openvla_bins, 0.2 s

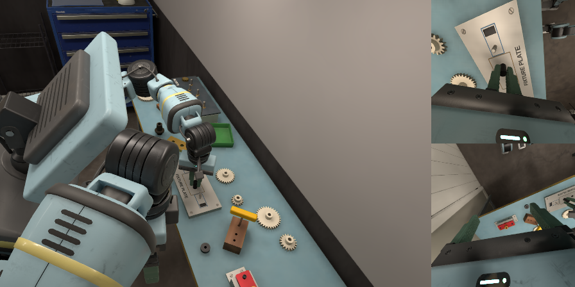R -114 175 487, -11 73 67, -19 -68 71, 110. L -68 131 934, -11 73 67, -98 -19 4, 14. Base. Camera 777, 11 -73 -67

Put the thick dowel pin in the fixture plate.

128 128 128 128 128 128 255 127 129 130 128 128 128 0 128 128 128
